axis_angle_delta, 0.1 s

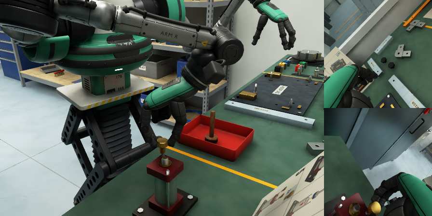R 408 -126 152, -1 -6 -100, -75 -66 4, 18, tips 14 28 124, 23 62 125, 6 60 124, -10 43 56, -22 42 51. L 315 447 258, 1 0 -100, -100 0 -1, 96, tips 15 12 123, 21 -106 124, 4 -106 125, -12 -107 122, -28 -104 102. Base. Camera 777 -443 435, -69 60 -40, 66 75 -2

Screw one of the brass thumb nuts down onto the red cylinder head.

right position: 0.0 0.0 0.9; rotation: 0.92 0.40 0.00 0.5; gripper: 0.3; thumb: 0.1 1.0 -0.3; index: -0.1 -0.5 -0.1; middle: 0.0 -0.5 -0.2; ring: 0.0 0.0 0.0; little: 0.1 0.0 0.0
left position: 0.0 0.0 0.0
base: 0.0 0.0 0.0
